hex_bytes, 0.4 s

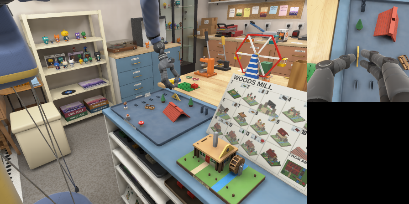R 101 443 1174, 29 86 -41, -81 -1 -59, 12, tips 0 -18 177, 15 17 178, -15 16 178. Camera 544, -3 43 90, 100 7 0

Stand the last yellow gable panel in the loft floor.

7F28038377FF800801E998007DE800800819800800819800
